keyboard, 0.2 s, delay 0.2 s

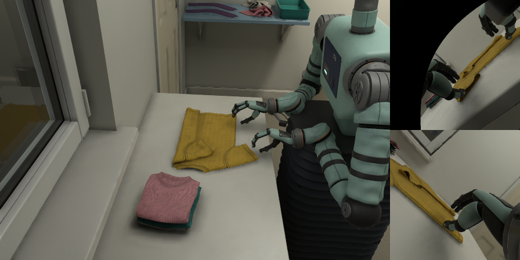R 174 699 1068, -67 74 5, -74 -67 7, 33, tips 12 16 104, 18 62 105, 3 62 105. L 224 705 902, -67 74 5, 74 67 -6, 25, tips 12 -21 105, 18 -59 105, 4 -59 106. Base. Camera 1542, 1 58 82, 100 -1 0

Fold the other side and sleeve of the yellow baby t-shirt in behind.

R> f1 L> f1
